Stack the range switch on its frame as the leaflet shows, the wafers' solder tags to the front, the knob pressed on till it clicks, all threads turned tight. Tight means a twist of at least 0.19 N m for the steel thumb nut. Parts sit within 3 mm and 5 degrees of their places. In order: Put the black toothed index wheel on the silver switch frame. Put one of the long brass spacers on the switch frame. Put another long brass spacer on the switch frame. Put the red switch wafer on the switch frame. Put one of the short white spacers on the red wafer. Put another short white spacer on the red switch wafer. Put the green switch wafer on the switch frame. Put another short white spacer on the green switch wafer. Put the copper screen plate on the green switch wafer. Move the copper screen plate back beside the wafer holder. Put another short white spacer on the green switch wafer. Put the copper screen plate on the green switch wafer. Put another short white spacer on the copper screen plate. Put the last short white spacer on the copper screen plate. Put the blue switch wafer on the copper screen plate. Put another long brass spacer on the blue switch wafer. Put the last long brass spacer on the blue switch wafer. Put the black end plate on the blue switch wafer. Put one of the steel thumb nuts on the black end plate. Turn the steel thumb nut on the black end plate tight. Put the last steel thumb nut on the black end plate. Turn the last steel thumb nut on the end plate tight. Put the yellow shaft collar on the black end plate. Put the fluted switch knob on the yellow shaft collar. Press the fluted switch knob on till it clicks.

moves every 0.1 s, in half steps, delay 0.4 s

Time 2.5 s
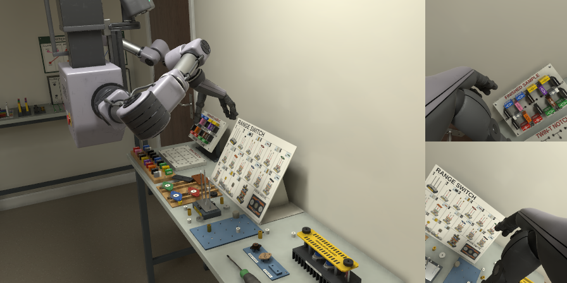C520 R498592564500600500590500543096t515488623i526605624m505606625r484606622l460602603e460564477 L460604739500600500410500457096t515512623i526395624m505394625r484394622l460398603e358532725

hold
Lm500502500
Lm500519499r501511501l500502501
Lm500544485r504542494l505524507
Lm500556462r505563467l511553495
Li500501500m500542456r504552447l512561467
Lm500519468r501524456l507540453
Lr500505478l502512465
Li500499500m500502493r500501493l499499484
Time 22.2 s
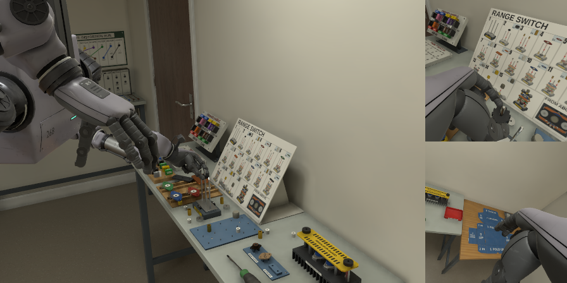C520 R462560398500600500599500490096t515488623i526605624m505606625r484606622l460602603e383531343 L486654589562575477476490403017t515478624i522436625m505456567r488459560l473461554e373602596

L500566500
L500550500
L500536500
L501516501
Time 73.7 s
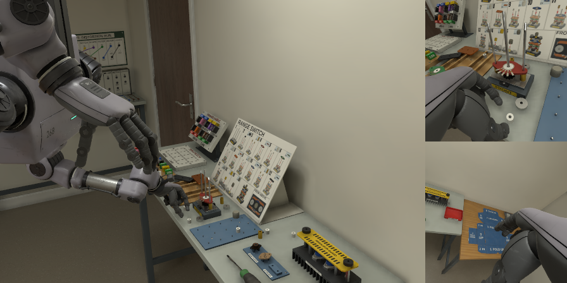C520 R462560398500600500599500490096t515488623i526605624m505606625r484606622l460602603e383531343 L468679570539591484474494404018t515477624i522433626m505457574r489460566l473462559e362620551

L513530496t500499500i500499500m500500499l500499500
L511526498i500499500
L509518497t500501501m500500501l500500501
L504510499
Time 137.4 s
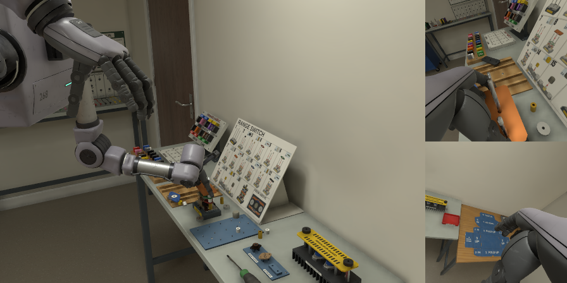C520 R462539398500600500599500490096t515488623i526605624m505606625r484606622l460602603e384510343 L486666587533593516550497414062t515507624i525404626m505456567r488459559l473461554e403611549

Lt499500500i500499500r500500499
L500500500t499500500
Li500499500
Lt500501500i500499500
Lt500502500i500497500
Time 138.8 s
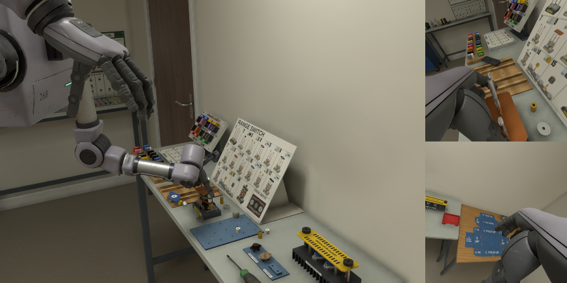C520 R462539398500600500599500490096t515488623i526605624m505606625r484606622l460602603e384510343 L486666587533593517550497414072t515513623i526395624m505457573r489460565l473462558e403611549

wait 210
L500500500497500500500
L501502499494500497500
L500502500493500496500
L499502499493500496500
L500502500492500497500
L500502500492502497500
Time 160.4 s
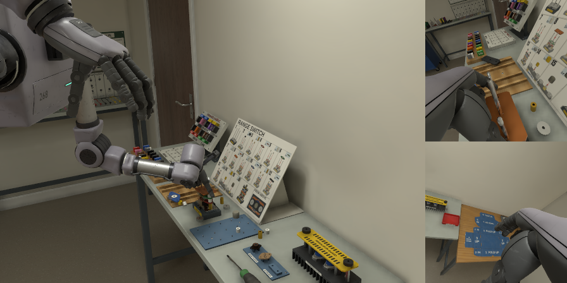C520 R462539398500600500599500490096t515488623i526605624m505606625r484606622l460602603e384510343 L486666587534593515550496414071t516512623i526395625m505457574r489460566l473462559e403611550

L500502500494502497500
L499502499494500497500
hold
hold
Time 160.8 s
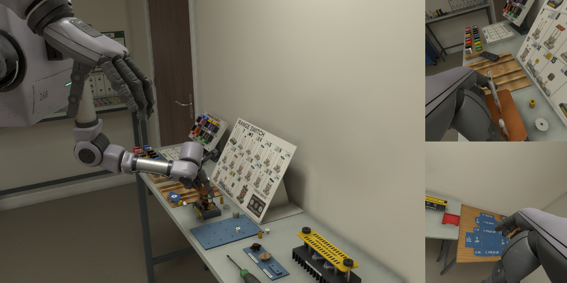C520 R462539398500600500599500490096t515488623i526605624m505606625r484606622l460602603e384510343 L486667587536593510550490414071t516512623i526395625m505457574r489460566l473462559e401610551

hold
Lt500491502i500503501
Lt499489502i499505501
hold
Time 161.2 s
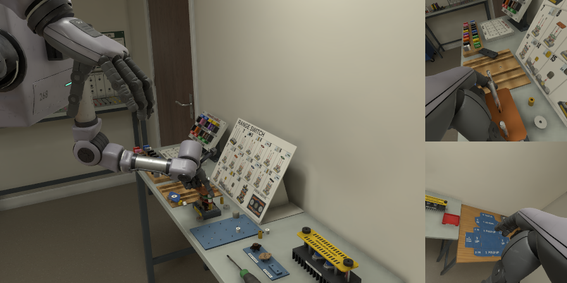C520 R462539398500600500599500490096t515488623i526605624m505606625r484606622l460602603e384510343 L486667587538592507550486414071t516512623i526395625m505457574r489460566l473462559e400610553

Lt500497500i500505500
Li500502501
Lt501493501i500506502m500500499r500500499l500500499
Lt500488502i499510503m500500497r500500497l500500497
hold
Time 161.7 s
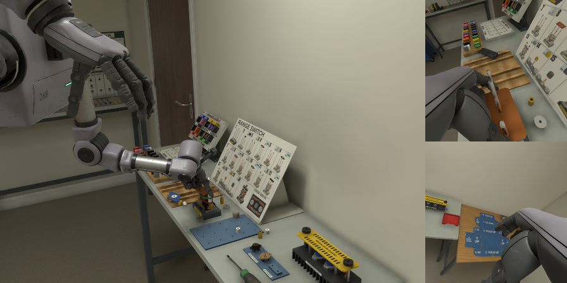C520 R462539398500600500599500490096t515488623i526605624m505606625r484606622l460602603e384510343 L486667586538592507549486414061t515504624i525399626m505457574r489460566l473462559e400610553

Li499510502m500500497r500500497
Lm500500497r500500497l500500498
Lt501489501m500500497l500500498
Lm500500497r500500497l500500498
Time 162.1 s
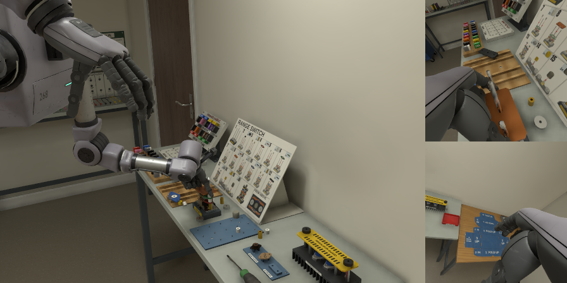C520 R462539398500600500599500490096t515488623i526605624m505606625r484606622l460602603e384510343 L486667587538592507550486414060t515503624i525400626m505457572r489460564l473462558e400610553

Lm500500497r500499497l500500498
hold
L500500500501500501500m500500497r500499497l500499498
L500498500504500502500
L500498500506500503500
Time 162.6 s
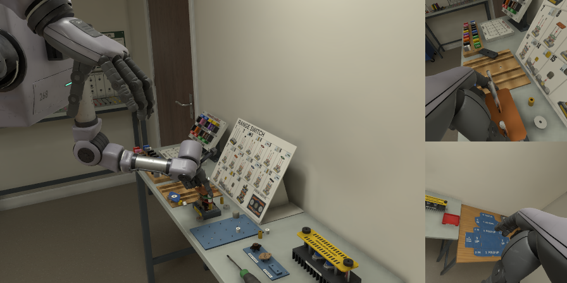C520 R462539398500600500599500490096t515488623i526605624m505606625r484606622l460602603e384510343 L486667587538592507550486414059t514503624i525401626m505456568r489460561l473462555e400610553

L500498500506500503500m500499498r500499499l500499499
L500498500506500503500
L500498500504500502500
L500498500504498502500r500499500l500499499
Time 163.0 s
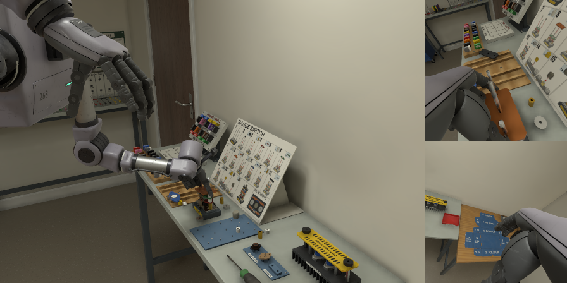C520 R462539398500600500599500490096t515488623i526605624m505606625r484606622l460602603e384510343 L486667587537592508550488414059t514503624i525401626m505456565r488459557l473462553e401610552

L500498500506498503500
L500498500506498503500
L499500501504500502500
L499498501506500500500
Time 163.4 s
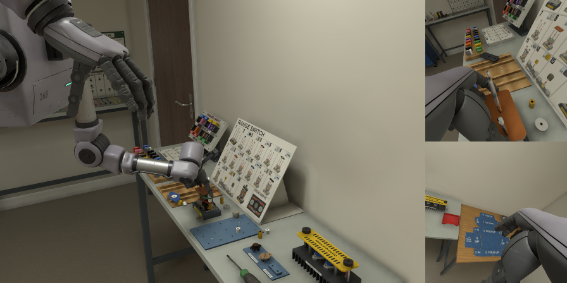C520 R462539398500600500599500490096t515488623i526605624m505606625r484606622l460602603e384510343 L486666586535593512550492414059t515503624i525402627m505455563r488458556l472461552e402610551

L500498500507500502500
L500498500506498503500
L501492501504498502500t500490501
L500484503504500502500
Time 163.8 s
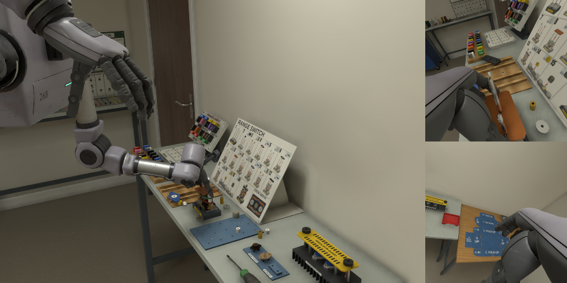C520 R462539398500600500599500490096t515488623i526605624m505606625r484606622l460602603e384510343 L486666586534593516551496414057t514502624i525406627m505455563r488457556l472460551e403611549

L500474503
L500468503i500504500
L501460501t501490501i500504500
L503452500i500504500
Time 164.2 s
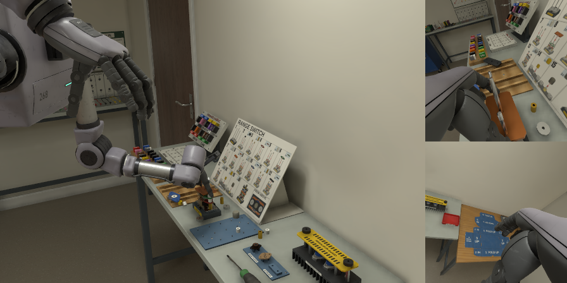C520 R462539398500600500599500490096t515488623i526605624m505606625r484606622l460602603e384510343 L486665586532593520552500414056t514502624i525406628m505455563r488457556l472460551e404611547

L501444501t502494500i500505500
L500444500
L500446500i500505500
L500452500t501493500i500505500
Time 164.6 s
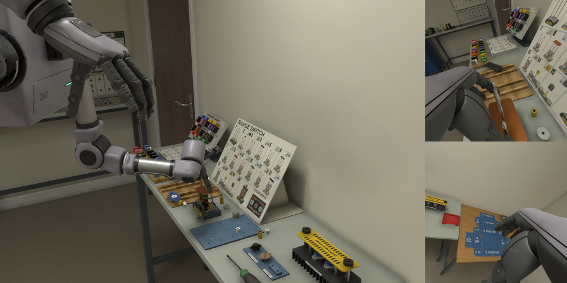C520 R462539398500600500599500490096t515488623i526605624m505606625r484606622l460602603e384510343 L486659586532592521552501414050t514496625i525408627m505455563r488457556l472460551e403611548

L500468500t500495500i500503500
L500486500t500495499i500504499
Lt500502499i501494498m500501512r500503510l501503509
Lt499500500i500496499
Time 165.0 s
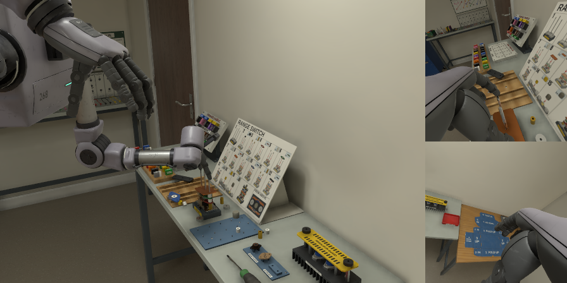C520 R462539398500600500599500490096t515488623i526605624m505606625r484606622l460602603e384510343 L486647586532592521551501414045t515493625i524412627m505455563r488457556l472460551e403611549

Lt499498500i500499499
L500500500i500504500
Lt500497500
Lt500498500i499505500
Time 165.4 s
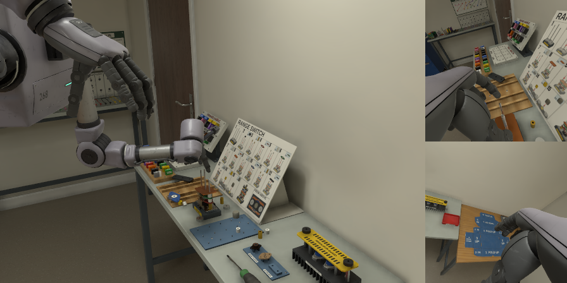C520 R462539398500600500599500490096t515488623i526605624m505606625r484606622l460602603e384510343 L486643586532592521551501414037t516487625i524416627m505456563r488457556l472460551e404611550

hold
Li499505500
Lt500498500i499505500
Lt500498500i499505500
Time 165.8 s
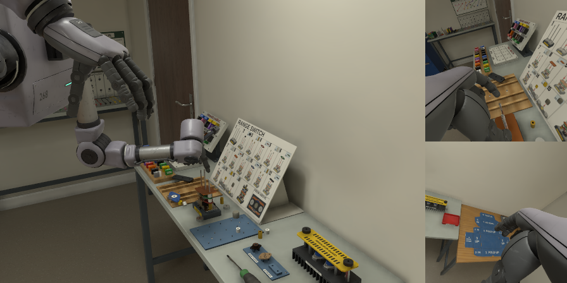C520 R462539398500600500599500490096t515488623i526605624m505606625r484606622l460602603e384510343 L486643586532592521551501414036t515486624i524414626m505456575r489460566l473463560e404611550

Lt500497500i499505500
Lt500497500i499505500
Lt500496500i499505500
Lt500496500i499505500
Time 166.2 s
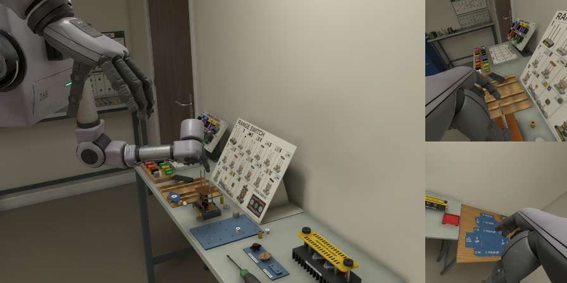C520 R462539398500600500599500490096t515488623i526605624m505606625r484606622l460602603e384510343 L486643586532592521551501414032t515485625i523420626m505456575r489460566l473463560e404611550

Lt500496500i499505500
Lt500496500i499505500
Lt500495500i499506500
Lt500495500i499506500
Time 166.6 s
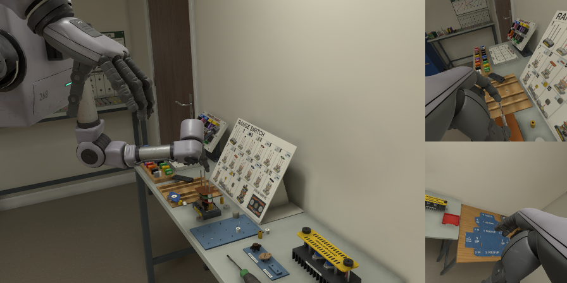C520 R462539398500600500599500490096t515488623i526605624m505606625r484606622l460602603e384510343 L486643586532592521551501414025t515481625i523426626m505456575r489460566l473463560e404611550

Lt500495500i499506500
Lt500495500i499506500
Lt500495500i499506500
Lt500495500i499506500
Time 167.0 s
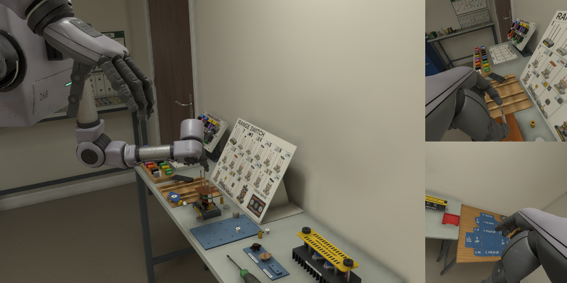C520 R462539398500600500599500490096t515488623i526605624m505606625r484606622l460602603e384510343 L486643586532592521551501414017t515477625i522433626m505456575r489460566l473463560e404611550

Lt500495500i499506500
Lt500495500i499506500
Lt500495500i499507500
Lt500500499i500496500
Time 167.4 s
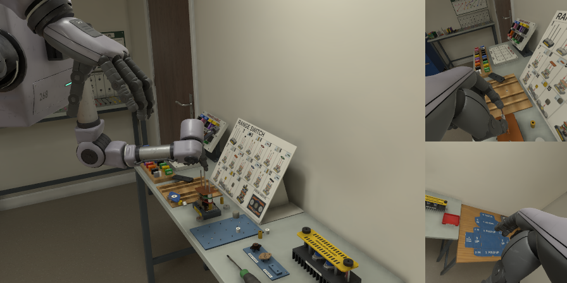C520 R462539398500600500599500490096t515488623i526605624m505606625r484606622l460602603e384510343 L486643586532592521551501414007t515471625i522440626m505456575r489460566l473463560e404611550

Lt500505499i501491499
Lt500509500i501486500
Lt500511501i501486500
Lt500512500i501487500
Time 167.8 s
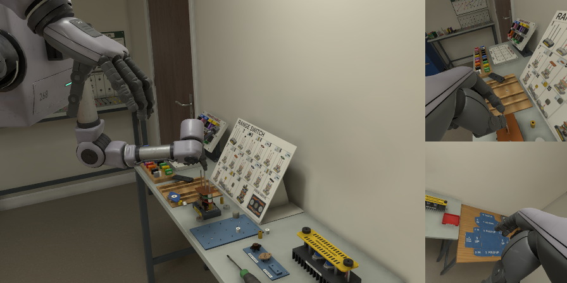C520 R462539398500600500599500490096t515488623i526605624m505606625r484606622l460602603e384510343 L486643586532592521551501414000t515465625i521447626m505456575r489460566l473463560e404611550

Lt500512500i501489500
Lt500512500i501489500
Lt500512500i501489500
Lt500512500i501489500
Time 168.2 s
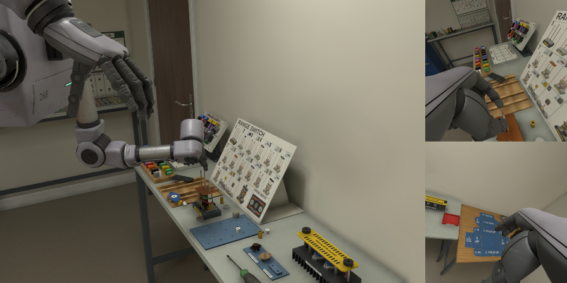C520 R462539398500600500599500490096t515488623i526605624m505606625r484606622l460602603e384510343 L486643586532592521551501414011t515472624i522435626m505456575r489460566l473463560e404611550

Lt500511500i501489500
Lt500511500i501489500
Lt500511500i501489500
Lt500512500i501489500
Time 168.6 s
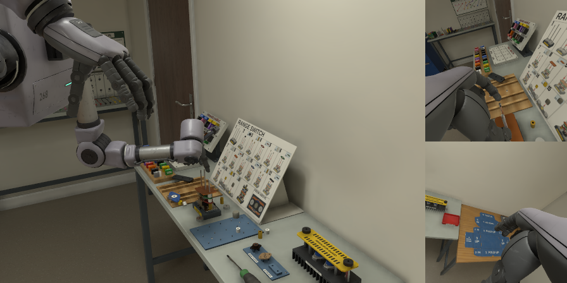C520 R462539398500600500599500490096t515488623i526605624m505606625r484606622l460602603e384510343 L486643586532592521551501414033t515486625i523421626m505456575r489460566l473463560e404611550

Lt500511499i501489499
Lt500508499i501492499
hold
hold
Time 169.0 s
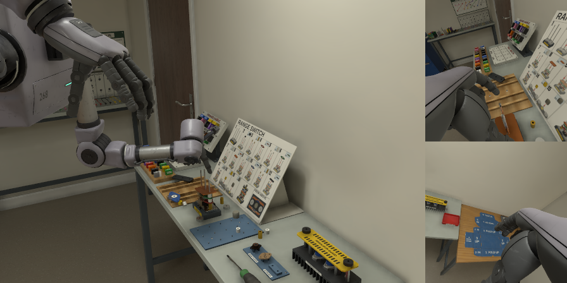C520 R462539398500600500599500490096t515488623i526605624m505606625r484606622l460602603e384510343 L486643586532592521551501414054t515500625i525407626m505456575r489460566l473463560e404611550

hold
hold
hold
L500502500499502499500
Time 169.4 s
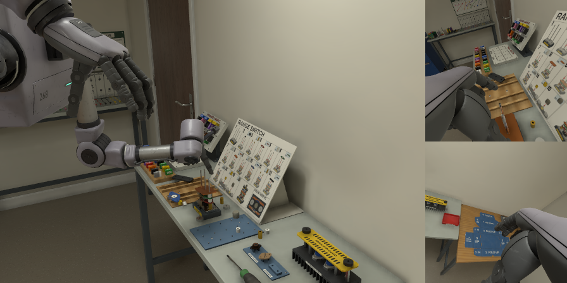C520 R462539398500600500599500490096t515488623i526605624m505606625r484606622l460602603e384510343 L486643586532592521551501414070t515511623i526396625m505456575r489460566l473463560e404611550

L499512501494504497500
L497522503492508497500
L498530504489512494500
L500532503487514493500
L499534501486514494500
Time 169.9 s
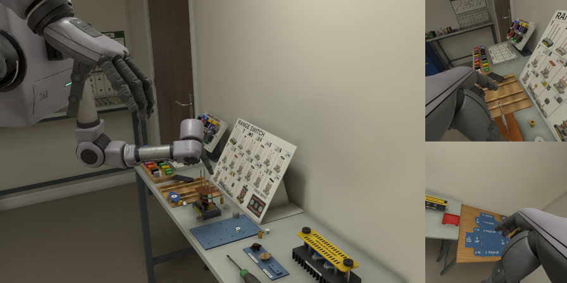C520 R462539398500600500599500490096t515488623i526605624m505606625r484606622l460602603e384510343 L486643586533592520551500414070t515512623i526397625m505456575r489460566l473463560e403611550

L499534501486512494500
L498536504487510495500
L497538503492508497500
L500538500
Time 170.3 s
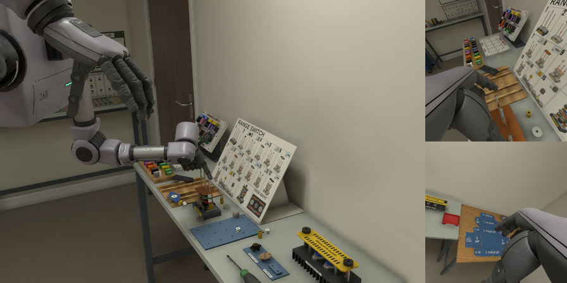C520 R462539398500600500599500490096t515488623i526605624m505606625r484606622l460602603e384510343 L486650587538592509543491410070t515512623i526397625m505456575r489460566l473463560e398610554

L499542499499502499500
L500540500
L500536500
L501526499
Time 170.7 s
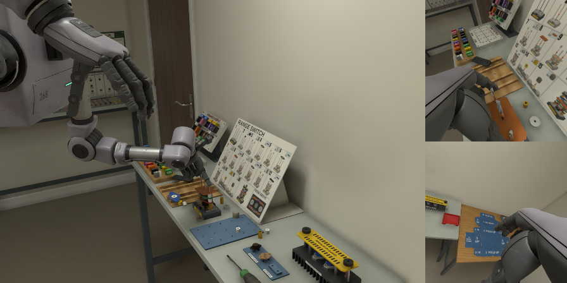C520 R462539399500600500599500490096t515488623i526605624m505606625r484606622l460602603e384510343 L486658587541591499536483408070t515512623i526397625m505456575r489460566l473463560e394608559

L500518500
L499510501
hold
hold
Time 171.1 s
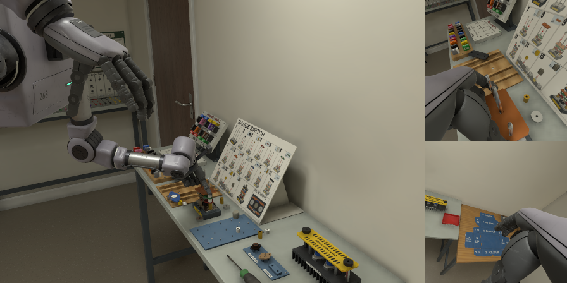C520 R462539398500600500599500490096t515488623i526605624m505606625r484606622l460602603e384510343 L486665587541591499536483408070t515512623i526397625m505456575r489460566l473463560e394609557

Lt500493501i500502500
Lt500490501i499505500
Lt500491501i500501500
Lt500497501
Lt500490502i500507502m500500498r500500499l500499498
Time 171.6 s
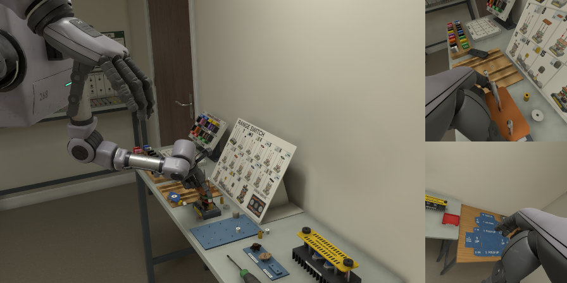C520 R462539398500600500599500490096t515488623i526605624m505606625r484606622l460602603e384510343 L486668587541591499536483408070t515512623i526397625m505456575r489460566l473463560e395609556

Lt500483502i499515503m500500497r500500497l500500497
Lt501478502i499519503m500500497
Li499518503m500500497r500500497l500500498
Li499519503m500500497r500500497l500500498
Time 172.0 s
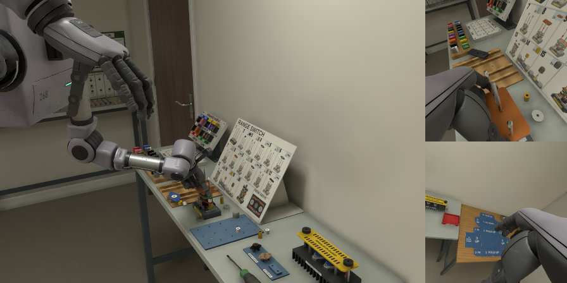C520 R462539398500600500599500490096t515488623i526605624m505606625r484606622l460602603e384510343 L486668587541591499536483408064t515506624i525399626m505456575r489460566l473463560e395609556

Li499518503m500500497l500500498
Lm500500497r500500497l500500498
hold
Li499519503m500500497r500499497l500499498
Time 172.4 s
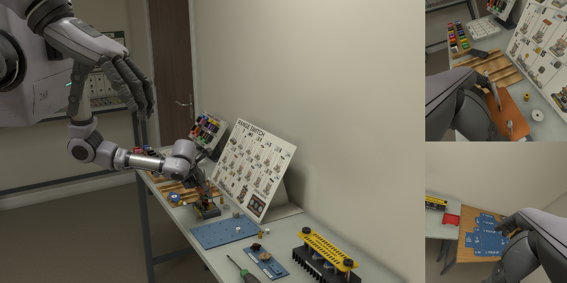C520 R462539398500600500599500490096t515488623i526605624m505606625r484606622l460602603e384510343 L486668587541591499536483408061t515504624i525400626m505456571r489460563l473463557e395609556

L501502499
Li499519503m500500497r500499498l500499498
hold
Li499518503m500499498r500499498l500499498
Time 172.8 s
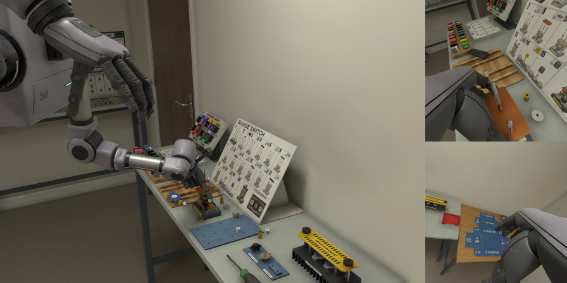C520 R462539398500600500599500490096t515488623i526605624m505606625r484606622l460602603e384510343 L486668587541591499536483408061t515504624i525400626m505456568r489460560l473463555e395609556

hold
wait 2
L501500499501500501500
L501498499504500502500
L501498499506500503500
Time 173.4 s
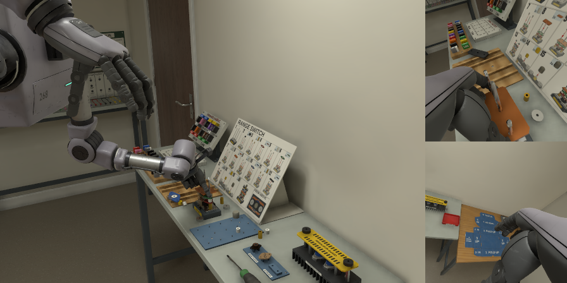C520 R462539399500600500599500490096t515488623i526605624m505606625r484606622l460602603e384510343 L486668587541591499536483408061t515504624i525400626m505455563r488458556l472461551e395609556

L501498499506500503500
L501498499506500503500
L501498499504500502500i499519503m500500499r500499500l500499500
L501500499504500502500
L501500499507500502500
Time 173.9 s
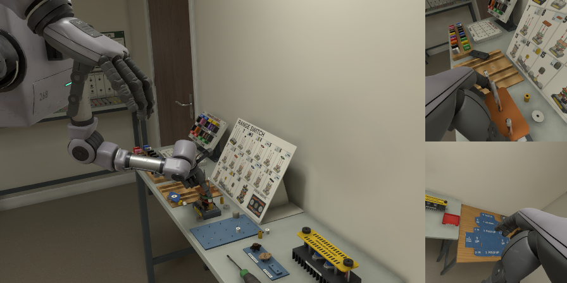C520 R462539398500600500599500490096t515488623i526605624m505606625r484606622l460602603e384510343 L486667587540592501537485408061t514503624i525400626m505455563r488458556l472461551e396609555

L501498499
L501498499504500502500
L500498500506500503500
L500500500506500503500
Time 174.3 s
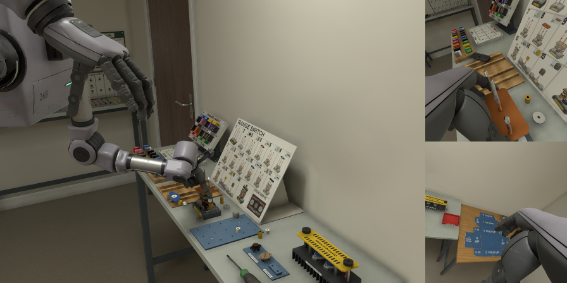C520 R462539398500600500599500490096t515488623i526605624m505606625r484606622l460602603e384510343 L486667586538592504537489408060t514502625i525400626m505455563r488457556l472460551e397610553

L500502500506500503500
L503500500506500503500
L503500500506500503500
hold
